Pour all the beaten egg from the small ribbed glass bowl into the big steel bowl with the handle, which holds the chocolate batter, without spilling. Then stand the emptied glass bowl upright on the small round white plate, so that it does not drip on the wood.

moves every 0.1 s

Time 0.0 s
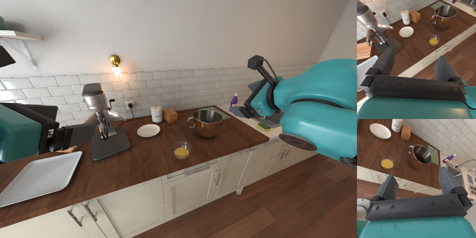C529 R558532345477541588565440545094 L446529305518539590592525471094

R500500500500500500460
R499502503499501501460
R497505507498503502460
R494511514497507503468
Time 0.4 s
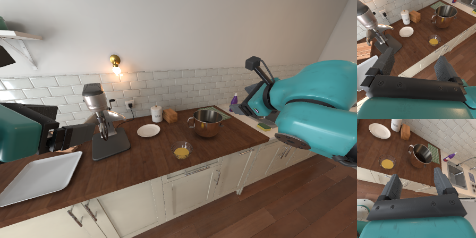C529 R558534347479543588568442544070 L446529305518539590592525471094

R491517522496511505500
R488522527495514508500
R487526530495515509500
R486530531496515509500
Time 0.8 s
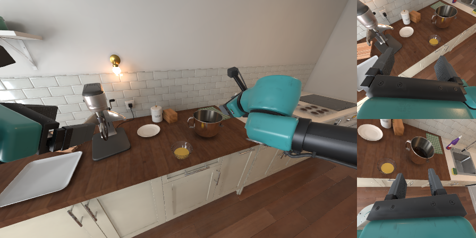C529 R552544359493547588582453532052 L446529305518539590592525471094

R486532530497514510500
R486533528498513511500
R486536527498513511500
R485538525498512511500
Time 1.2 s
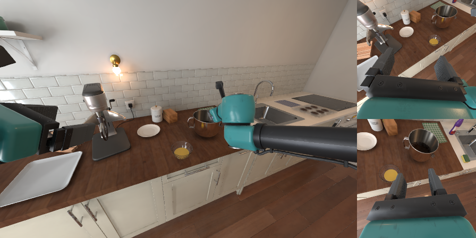C529 R546559371503550586593468516052 L446529305518539590592525471094

R484541525499512511500
R485542522500511512500
R485544520499510513500
R486546517499509514500
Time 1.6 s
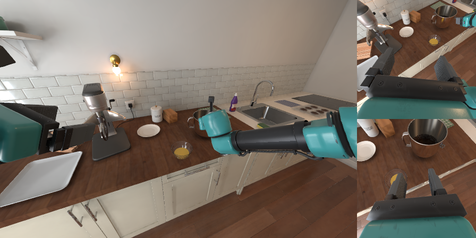C529 R540578381507552585599486500052 L446529305518539590592525471094

R485548515499509514500
R486549512499508515500
R485551510498507515500
R486551506498507516500
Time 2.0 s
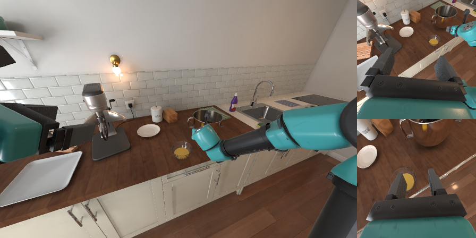C529 R533600386506555583599508488052 L446529305518539590592525471094

R486551503497507516500
R489546500497506515500
R490540499497505513500
R493529498497504510500
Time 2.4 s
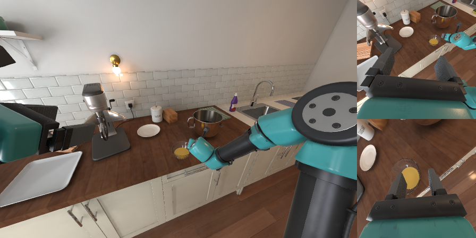C529 R528618386501559581594527479052 L446529305518539590592525471094

R495519498498502507500
R497509499499501504500
R499504500
hold
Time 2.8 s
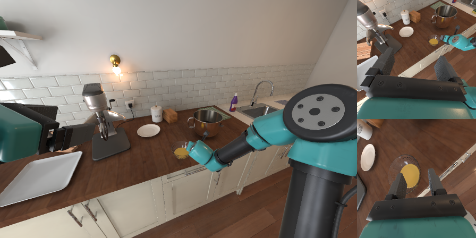C529 R527622386499560580592532477052 L446529305518539590592525471094

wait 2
R501503503
R501508508
R500515514
R499521519
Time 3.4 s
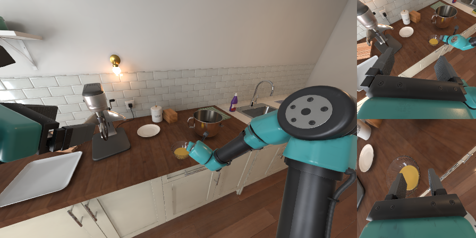C529 R528624388499560580592532477052 L446529305518539590592525471094

R498524520
R498524517
R497520512
R497516510
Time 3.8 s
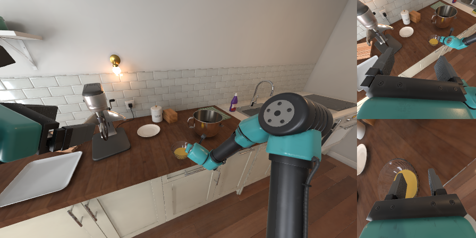C529 R527635396499560580592532477052 L446529305518539590592525471094

R498511506
R499507504
hold
R500501500
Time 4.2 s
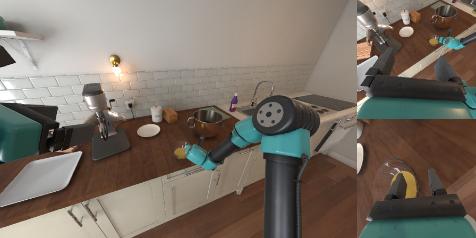C529 R526639398499560580592532477052 L446529305518539590592525471094

R500500500500500500460
R500500500500500500460
R500500500500500500460
R500500500500500500460
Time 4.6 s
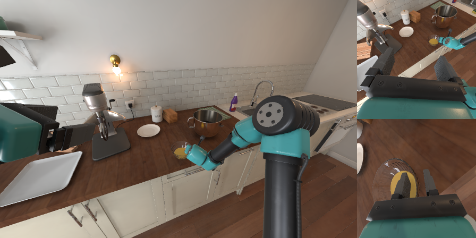C529 R526639398499560580592532477029 L446529305518539590592525471094

R500500500500500500467
hold
hold
hold
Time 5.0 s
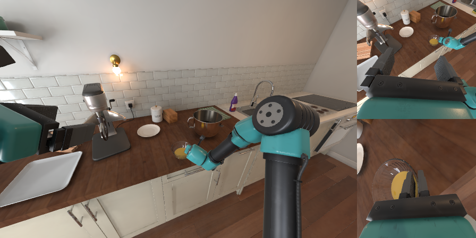C529 R526639398499560580592532477011 L446529305518539590592525471094

hold
hold
R500496500
R501490500
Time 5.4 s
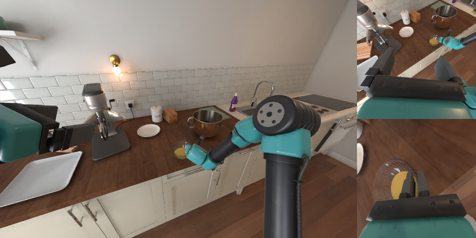C529 R526638398500561579592531477011 L446529305518539590592525471094

R501481501
R502473501
R505463502500501501500
R509455504500503501500
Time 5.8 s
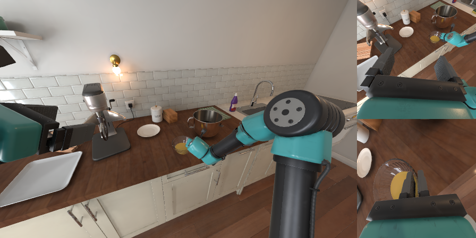C529 R528625399500561579592531476011 L446529305518539590592525471094

R516452506501507501500
R523451508501511501500
R530456511501514501500
R535461514501516501500
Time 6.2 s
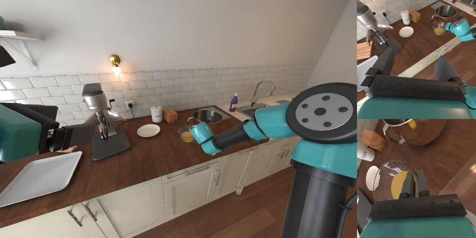C529 R539606403514561578587531461011 L446529305518539590592525471094

R542465518501517501500
R545471520501516501500
R548478522501515501500
R547483523500514500500
